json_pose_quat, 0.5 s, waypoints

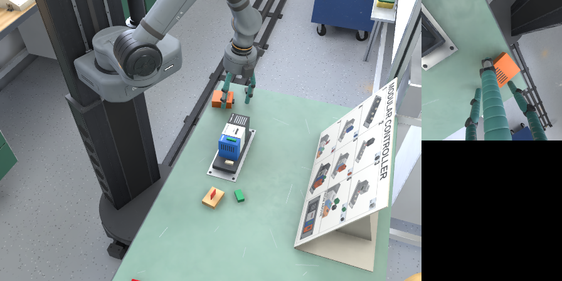R 287 263 24, -10 -8 -99, -80 -59 12, 86. Camera 981 -504 934, -49 47 -74, 71 71 -3
{"arm": {"position": [0.287, 0.263, 0.024], "rotation": [0.056, 0.890, -0.451, -0.025], "gripper": 0.086}}

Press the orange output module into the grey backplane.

{"arm": {"position": [0.286, 0.263, 0.022], "gripper": 0.029}}
